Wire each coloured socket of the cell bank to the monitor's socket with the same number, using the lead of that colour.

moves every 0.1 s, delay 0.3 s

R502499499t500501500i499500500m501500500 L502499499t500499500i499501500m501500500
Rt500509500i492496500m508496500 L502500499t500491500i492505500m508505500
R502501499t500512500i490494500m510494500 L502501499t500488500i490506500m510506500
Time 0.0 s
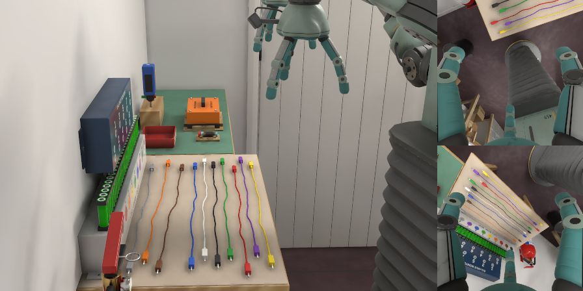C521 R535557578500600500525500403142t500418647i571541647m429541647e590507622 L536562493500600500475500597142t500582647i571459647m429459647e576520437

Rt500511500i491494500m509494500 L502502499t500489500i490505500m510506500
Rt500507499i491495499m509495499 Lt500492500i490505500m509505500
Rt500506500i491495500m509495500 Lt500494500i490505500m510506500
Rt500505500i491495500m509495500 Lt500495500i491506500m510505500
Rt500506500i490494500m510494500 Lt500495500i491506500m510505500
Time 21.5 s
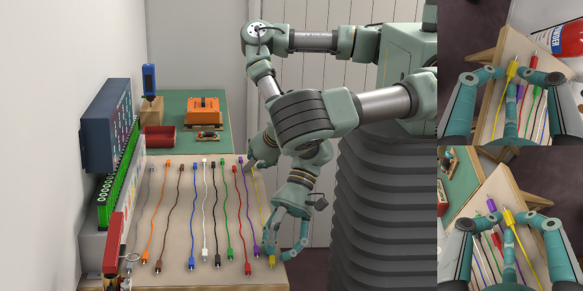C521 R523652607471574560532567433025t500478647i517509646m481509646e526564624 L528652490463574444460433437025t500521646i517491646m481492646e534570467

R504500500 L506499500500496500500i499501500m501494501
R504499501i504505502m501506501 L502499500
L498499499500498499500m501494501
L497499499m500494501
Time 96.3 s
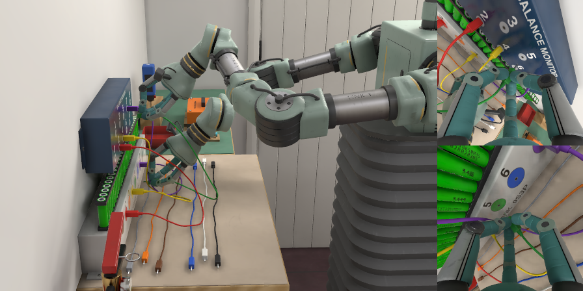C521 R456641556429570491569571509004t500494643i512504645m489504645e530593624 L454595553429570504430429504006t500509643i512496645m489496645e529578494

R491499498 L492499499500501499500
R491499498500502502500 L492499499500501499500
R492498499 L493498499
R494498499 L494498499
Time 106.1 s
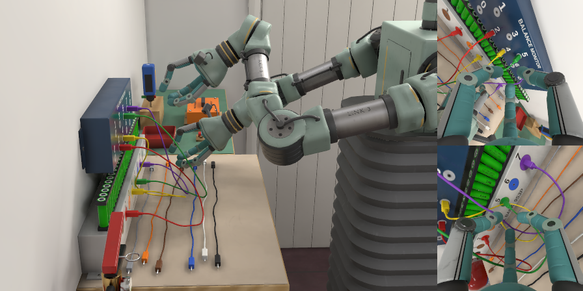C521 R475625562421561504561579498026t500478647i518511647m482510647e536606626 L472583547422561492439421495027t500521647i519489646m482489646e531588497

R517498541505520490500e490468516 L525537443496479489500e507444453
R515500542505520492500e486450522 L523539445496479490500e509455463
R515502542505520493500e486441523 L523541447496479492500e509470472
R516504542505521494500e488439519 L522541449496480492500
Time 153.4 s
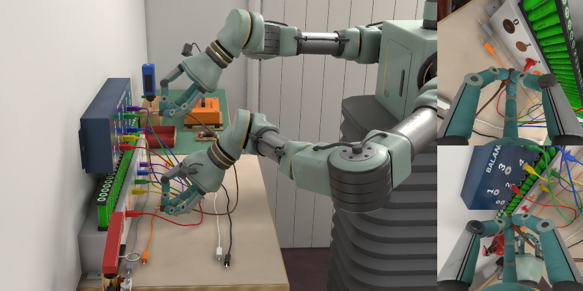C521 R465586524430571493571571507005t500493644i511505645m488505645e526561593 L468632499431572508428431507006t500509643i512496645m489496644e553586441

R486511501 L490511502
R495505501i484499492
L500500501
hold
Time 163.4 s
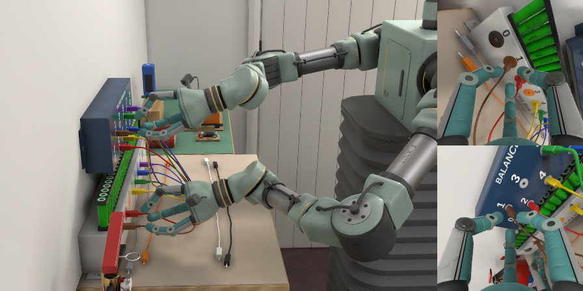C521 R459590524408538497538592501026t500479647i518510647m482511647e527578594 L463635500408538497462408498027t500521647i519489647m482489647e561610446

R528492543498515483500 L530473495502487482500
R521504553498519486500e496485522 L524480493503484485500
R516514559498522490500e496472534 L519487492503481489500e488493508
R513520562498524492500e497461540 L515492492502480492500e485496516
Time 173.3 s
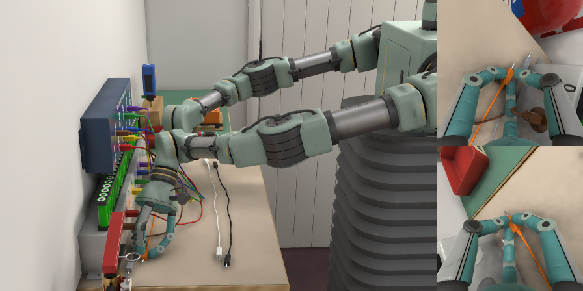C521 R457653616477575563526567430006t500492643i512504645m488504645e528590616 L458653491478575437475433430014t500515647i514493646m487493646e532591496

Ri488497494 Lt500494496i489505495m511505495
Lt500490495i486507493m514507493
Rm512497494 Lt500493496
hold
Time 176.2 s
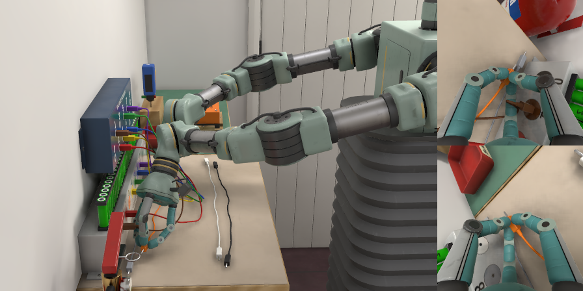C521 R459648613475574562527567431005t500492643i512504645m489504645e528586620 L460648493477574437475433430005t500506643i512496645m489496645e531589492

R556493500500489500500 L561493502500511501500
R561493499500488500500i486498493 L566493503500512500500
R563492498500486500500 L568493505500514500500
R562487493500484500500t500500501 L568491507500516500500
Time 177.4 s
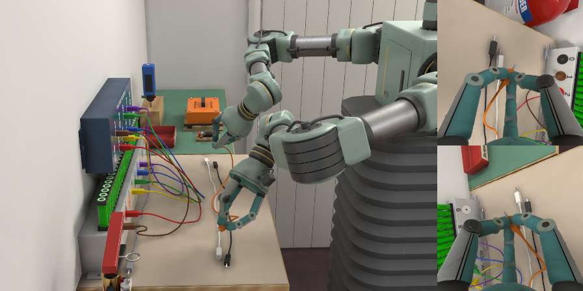C521 R495630600446573542557568454006t500492643i512504645m489504645e532571643 L500639501447573457445431453005t500506643i512496645m489496645e540583459

R485450455500481501500i485498493 L492481519500520501500e505505494
R487451454500481501500 L492481519499520502500
R487451454500481500500 L493481520499520502500
R487452453500480501500 L493482520499519502500e504507496
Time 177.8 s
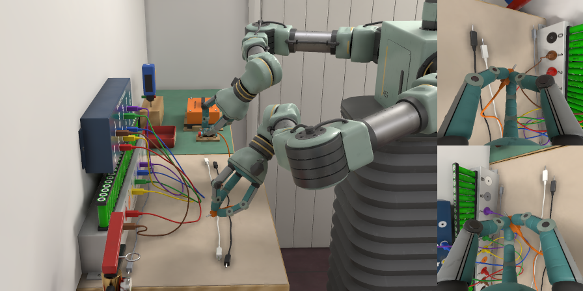C521 R489614584438573529566568469006t500492643i512504645m489504645e529565637 L496633507438572469437431466005t500506643i512496645m489496645e541584456

R487453452500480501500 L493483521500519501500e504508497
R487455451500480501500 L492485522500519501500e503506497
R485455450500480501500 L490487523500520501500
R483458449500480501500m514497493 L486490523499520501500
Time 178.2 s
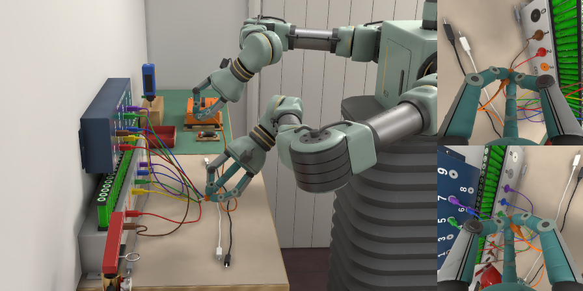C521 R483596566433573513571569486006t500492643i512504645m489504645e527561629 L493627515431571485431429483005t500506643i512496645m489496645e543585455

R479464450500480501500 L480494523499520501500
R471477453500482501500i485498492 L468503522499518502500
R464492460500485501500 L458513521500515502500
R459510472500490501500 L449524515500510501500
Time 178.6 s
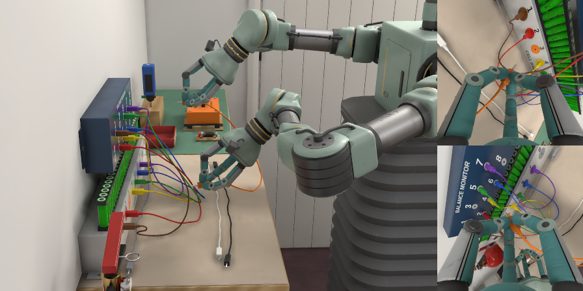C521 R478584551431573500573569500006t500492643i512504645m489504645e526560618 L488625522429570498430429497005t500506643i512496645m489496645e543586454

R458523484 L447530510
R461530493 L450530506
R467529497 L456527505
R474523499 L466522503
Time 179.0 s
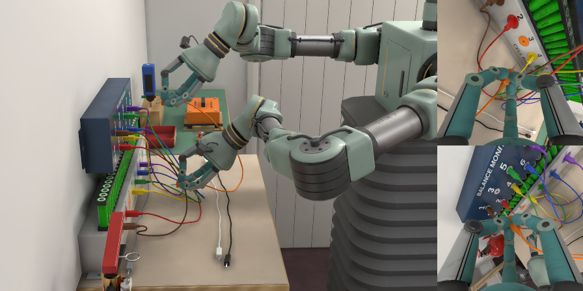C521 R465585539432573491572569510006t500492643i512504645m489504645e525566608 L473631527429570508431428507005t500506643i512496645m489496645e542589458

R482517500 L475516502
R490509500 L486509501
hold
hold
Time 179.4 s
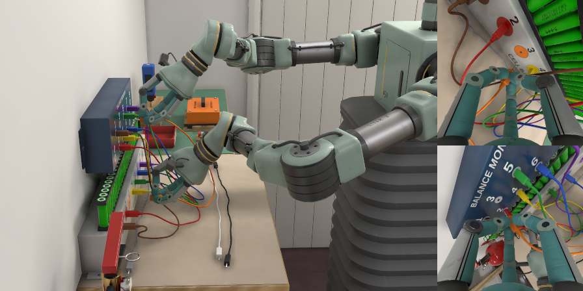C521 R454594538432572490571569511006t500492643i512504645m489504645e525572604 L459640528428569508431428507005t500506643i512496645m489496645e540593464

hold
hold
Rt500499500
hold
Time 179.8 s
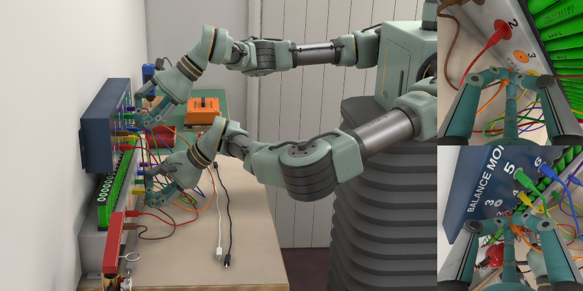C521 R453595538431572490571569511006t500492643i512504645m489504645e525572603 L458640528428569508431428507005t500506643i512496645m489496645e539593465

R501499502
hold
R501499502
hold
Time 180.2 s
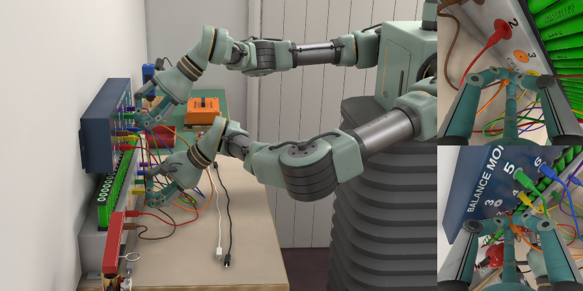C521 R453595538431572490571569511006t500491643i512504645m489504645e525572603 L458641528428569508431428507005t500506643i512496645m489496645e539593465

hold
hold
R497498501500499500500 L497499501500500501500
R493498501 L493499501
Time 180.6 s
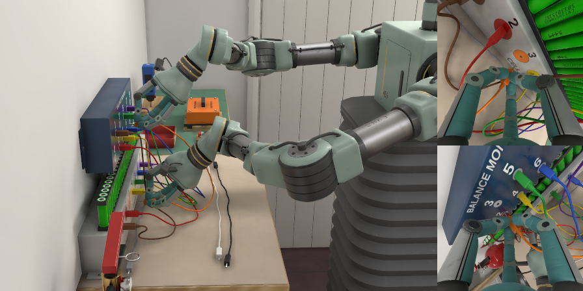C521 R453595538431572490571569511006t500491643i512504645m489504645e525572603 L458641528428569508431428507005t500506643i512496645m489496645e539593465

R491498501 L491499501500499502500
R491498501 L491499500
R492498501 L492499500
R494498501 L493499500
R495498500 L494498501
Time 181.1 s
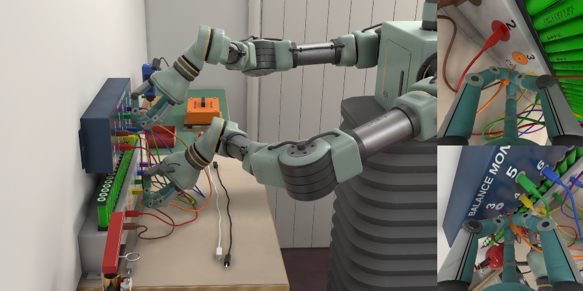C521 R450595538431572490571569511006t500491643i512504645m489504645e525572602 L455641528427568508432427507005t500506643i512496645m489496645e539594467

R496499501 L495498501
R497499501
hold
Ri485499493
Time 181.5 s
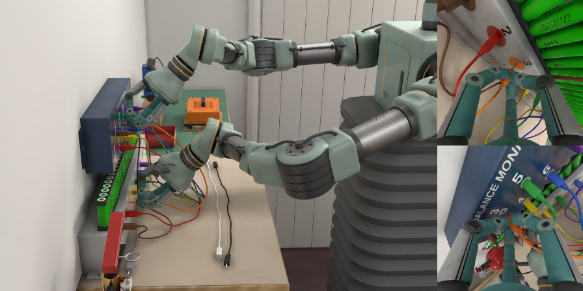C521 R448595538431572490571569511006t500491643i512504645m489504645e525571601 L452641528427568508432427506005t500506643i512496645m489496645e538593468

L500499501
hold
hold
R500499501t500504498i481496489m519495489 L499499501t500493496i482507490m517508490
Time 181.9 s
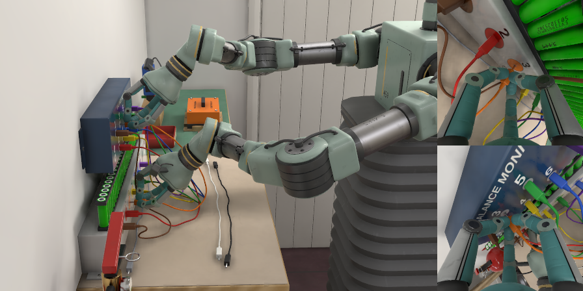C521 R447595538431572490571569511006t500491643i511504645m489504645e525571600 L452641528427568508432427506004t500506643i512496645m489496645e538593469

R498499501t500505497i479496488m520494488 L498499501t500492496i481508489m519508489
R496499501 L496499500t500492495i480508488
R495499502t500503499i479495488 L494499500t500492495
R493499502m520494488 L493499500m519508488
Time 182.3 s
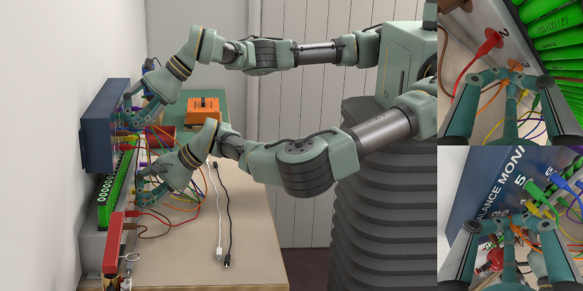C521 R447595538431572490571569511005t500493642i511505645m489504645e526571600 L452641528427568508432427506004t500505643i512496645m489496645e538593469

R492500503m521494488 L492499500
hold
Rm520494488
Ri479495488
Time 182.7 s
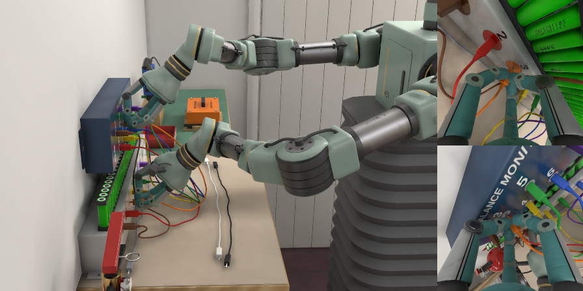C521 R446595538431572489571569511004t500494642i511505645m489504645e526571599 L450640528427568508432427506003t500504642i512496645m489496645e538593470

Rt500501500
hold
hold
R498500502i489497495m511497495 L498499500t500495498i483508490m517507490
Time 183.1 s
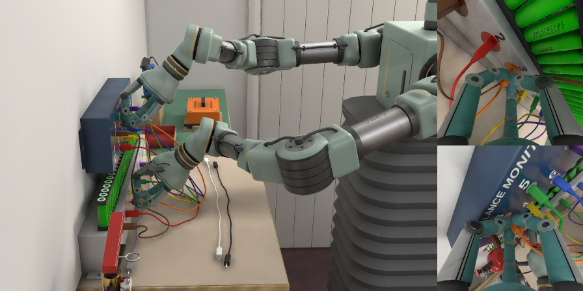C521 R445595538432572489571569512004t500494642i511505645m489505645e526570599 L450640528427568508432427506003t500504642i512495645m489496645e537593470

R500499502i500499500m501500500 L500498501t500503501i491503495m509502495
Rt500498500i501501500m499501500 Lt500512504i501497500m498496500
Rt500496500i502501500m498501500 Lt500515504i505495501m495494501
Lt500513504i505495502m494494502
Li504496501m495495501
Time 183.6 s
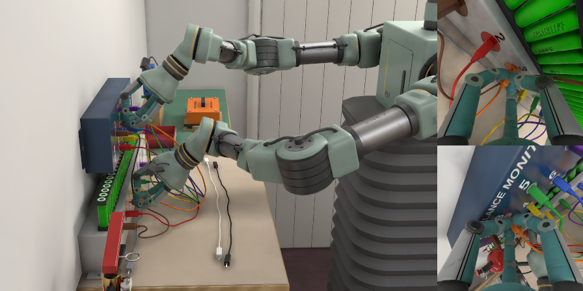C521 R445595538431572490571569511006t500495642i512506645m487506645e526570599 L450640528427568508432427506007t500508643i512495645m488496645e537593470

R504497501 Lt500508503i501499501m498498501
R504498501500500502500 L501497500500500502500t500509503m500500501
R506500501499501508500 L503499500500498507500t500509503m501501500
R509502501499503515500 L506502500500496514500t500509503
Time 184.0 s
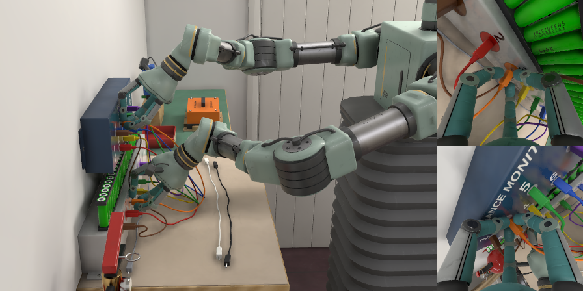C521 R445595538431572490571569511010t500491642i513507645m486506645e525570599 L450641528427568508432427506021t500515645i517490647m483489646e537593470

R512504501498505521500 L509503501500495519500
R514504501498505523500 L511503501501494522500t500507503
R514504501497505524500 L512503502501494522500
R514504500497505524500 L512504502501494522500t500498499
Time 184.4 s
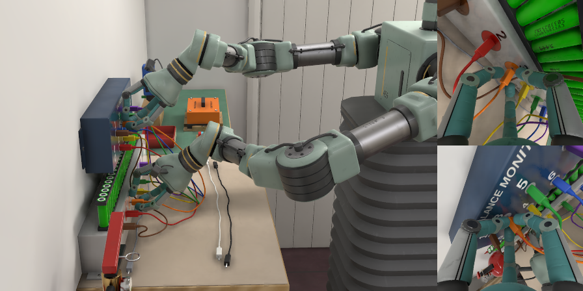C521 R446595538422562491561578509011t500491642i514507645m486506645e526575603 L451641528420559505441419505024t500521647i517490647m483490647e540598469

R514504500497505525500 L512504502501494522500t500495498
R513504500498505523500 L511503502501495522500t500495498
R510502500499503517500 L509502502501496516500t500497499
hold
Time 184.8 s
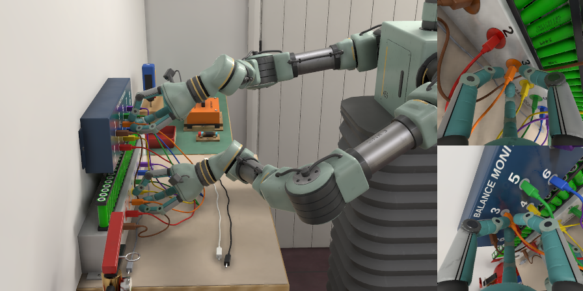C521 R450596538408538494538592503011t500491642i514507645m486506645e527585607 L454642528407538500462407500025t500522647i517490647m484490647e545609469

Rt500496502i501501500m499501500 Lt500499500
Rt500496504i499500501m502501501 Lt500496500i495503499m503502500
R501499501t500497504i498500501 Lt500495500m504502500
Rt500500502m503500501 Lt500495500i495503500m504502500
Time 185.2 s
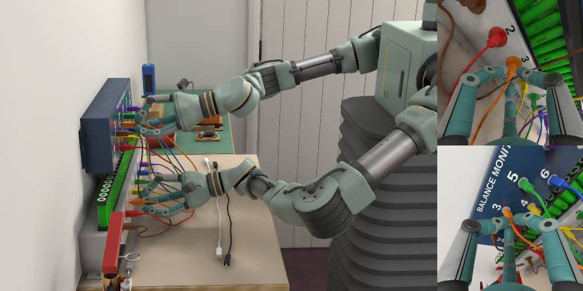C521 R452597538403524497524597501011t500490643i514507645m486507645e528590607 L456642528403525497475403498023t500520647i517490647m483490647e548616471

Rt500503501i497499501m503498501 Lt500495500i496503500m504503500
Ri497498500m504498500 Lt500495500i496502500m504503500
Rt500503499i497498498m504497498 Lt500497499i495503498m505503498
Rt500512494i486492491m515491491 Lt500487494i483510490m517509490
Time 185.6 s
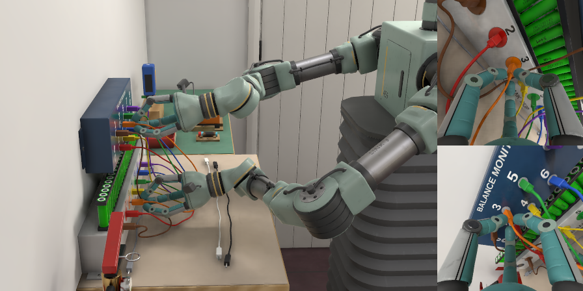C521 R452597538403524497524597501010t500488647i512507646m488507647e528590607 L456643528403525497475403498012t500513647i511493647m487493647e548616471

Rm513492492 Lt500489494i485509491m515508491
Ri487493493m513493492 Lt500493496i489506493m511506494
R499499501 L499499500t500493496i488507492m512506493
R497500501 L496499499t500494497i488506493m511506494
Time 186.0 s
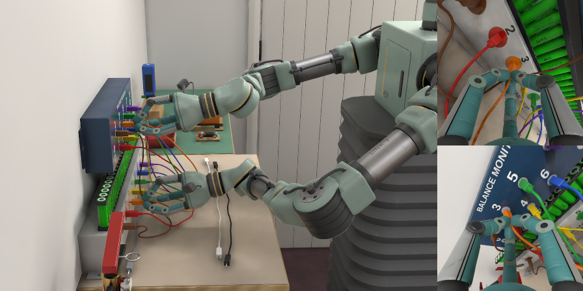C521 R452597538403524497524597502000t500494645i509504645m492504645e528590607 L456643528403525497475403499002t500508645i508496646m491496646e548616471

R494500502 L494499499
R491500502t500508496i487493492m513493492 L491498498t500493496i487507492m512506493
R489500503t500508495i486493491m514493491 L489498498t500492496i486508491m514507492
R487500504 L487498498t500491495i484509489m515508490
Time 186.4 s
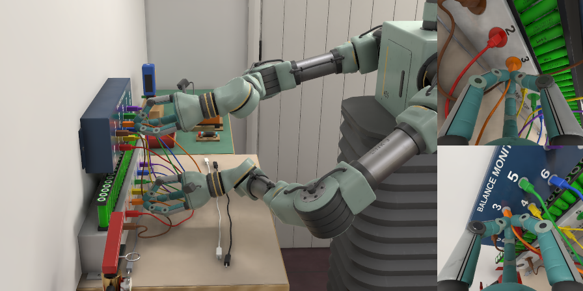C521 R452597538403524496524597502000t500494644i509504645m492504645e528590607 L456642528403525497476403498001t500507645i508496646m492496646e548615471

R485500505t500508496i486493492m513493492 L486498498t500491495m515509490
R484500505t500509495i485492491m515492491 L487498498
R487500505t500511494i483491489m517491489 L487497498t500491495i483510488m516510489
Rt500510494 Lt500490495i481511487m517511488
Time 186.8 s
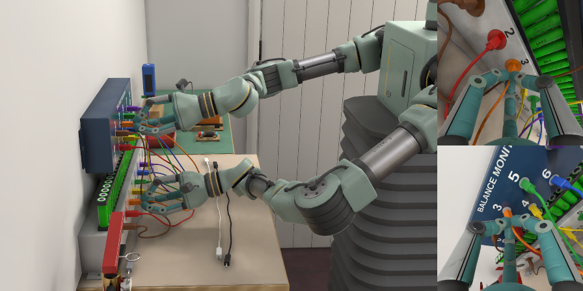C521 R450597538403524496524597502000t500494644i508504645m492504645e528589607 L454642528403525497475403499001t500506644i508495646m492494646e548615472

Lt500489494i480512486m518512487
Ri484491490m516491490 Li479513485m519513486
hold
R487501505
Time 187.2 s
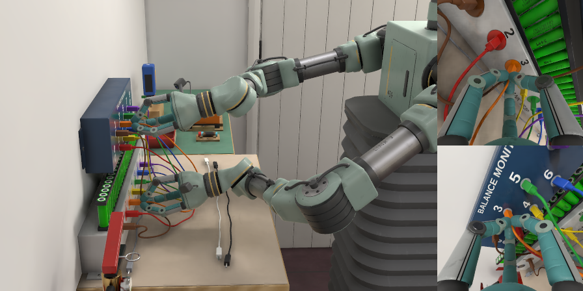C521 R450596538403525496525597502000t500495644i508504645m492504645e528589607 L454642528403525497475403498001t500505643i508494646m492494646e547614472

Li480513486m519513487
hold
R491500504t500508495i486492491m515492491 L491498499t500491495i482512487m517511488
R498499503t500501499i492496496m507496496 L498498500t500498499i490507494m509507494
R502499502t500492502i503502501m497502501 L501498501t500508502i502500499m498500499
Rt500489503i506504502m493504502 L501498501t500511503i506497501m494498501
Rt500488503i507505502m493505502 L501497501t500512504i507496501m493497502
Rt500490502m495504501 Lt500513505i506497501m493497502
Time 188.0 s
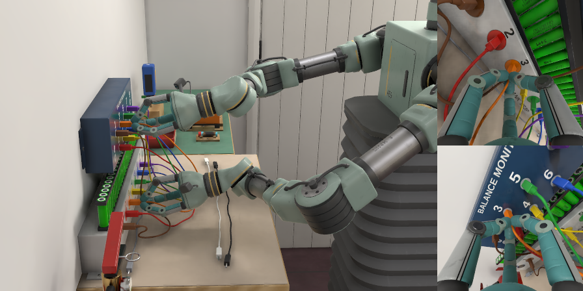C521 R450596538403525496525597502000t500494644i508504645m492504645e528589607 L454642528403525497475403499001t500506644i508495646m492494645e548615472

Rt500497500i502501500 Lt500506502i502499500m495498501
Rt500501500m500501500 Lt500500499m499500500
R506496500t500498500i503502500m497502500 L505497501t500502499i504498500m497498500
R509496501t500497500 L508497501
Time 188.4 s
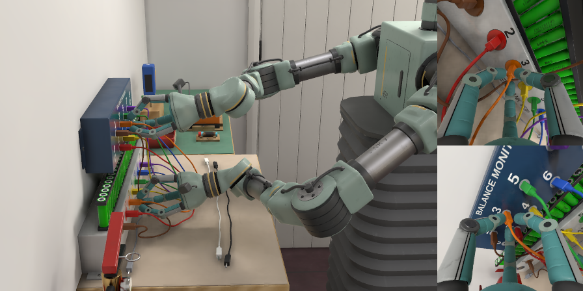C521 R449597538403525497525597502020t500481647i515508647m485509647e528590607 L453642528403525497475403499020t500519647i515491647m485491647e548615471

R512494501500500499500 L512494501500500498500i503498500
R514490501500500496500 L514490501500500496500
R517483501500500491500 L517483501500500491500
R521476501500500486500 L521477501500500487500
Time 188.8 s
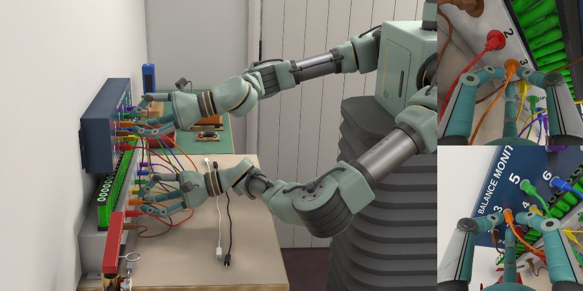C521 R452596538403525497525597501026t500479647i518510647m482511647e528590607 L456642528403525497475403498026t500521646i518490647m482489647e548615470

R528470502500501482500 L527469501500500482500e492480490
R534465503500501479500 L534463500500500479500
R539468511500504479500 L538461495501497478500
R542479522501508480500 L541463487501492479500
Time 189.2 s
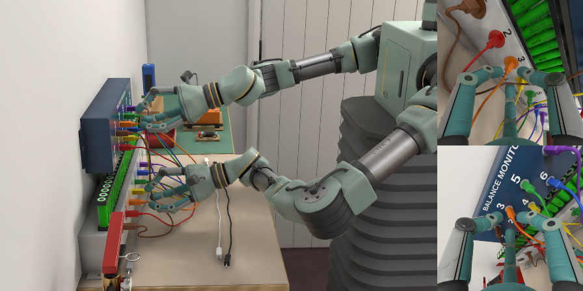C521 R457591538406535497535594501026t500479647i518510647m482511647e528587606 L461637528406535497465406498027t500521647i518489647m481489647e548612467

R539496536501513485500e499495503 L539470479501487483500
R533512545502517491500e496483526 L533478472500482488500
R526525552502520496500e494465545 L526487469499480493500
R521535555502521499500e495452550 L521495467499479497500
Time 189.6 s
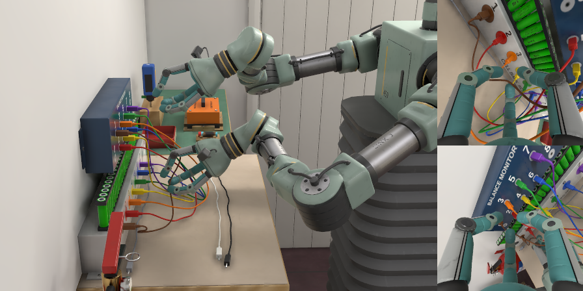C521 R470583543417555501555583499026t500478647i518510647m482511647e527585602 L473626525417556493444417494027t500521647i518489647m481489647e546608466

R519540557502522502500e498449544 L518500467499478500500e507516506
R518542555502521503500e501451533 L517503467498478502500e510520507
R517542551502520504500e503457520 L516503470498480503500e504504499
R516540546502518504500e503463509 L515505474498482503500e492474484
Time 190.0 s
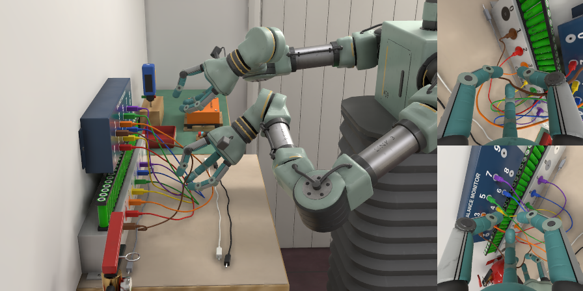C521 R478591559421559519558581489026t500478647i518510647m482511647e525571617 L482622515426562477440422482027t500521647i518489647m481489647e548612467

R516539543502517504500e502476502 L514505475498483503500e480441472
R517540543502517504500 L516507473498482503500e475423472
R519543544502518504500 L518510470499481502500e478425481
R520547544502518505500 L521513470499481502500e483438492
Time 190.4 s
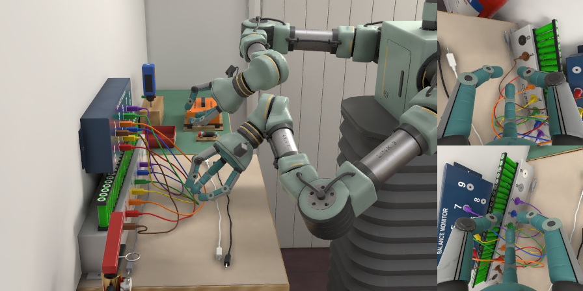C521 R483605576425554537550584479026t500478647i518510647m482511647e526557622 L487624505431560460447420471027t500521647i518489647m481489647e547607464

R521549542502518505500 L521517473499481502500e487455500
R518553537502516505500 L519524477499483502500e490472507
R514557531501513504500 L513532482499486502500e493489509
R500559519501508502500 L500543488499491501500e496510513
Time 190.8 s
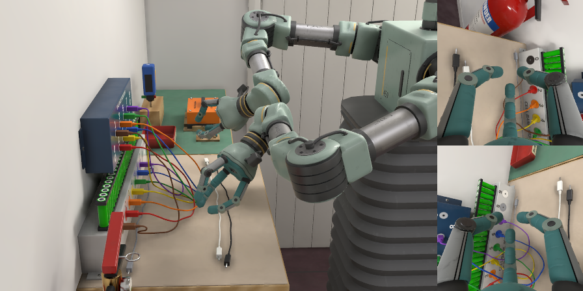C521 R489620591431549553540587472026t500478647i518510647m482511647e526558620 L492628495438557445457418463027t500521647i518489647m481489647e540584459

R485556509500504501500 L485548494e500526512
R465542502 L465539498e502532512
R449524500 L448523500e500524514
R437509499 L437509500e496513519
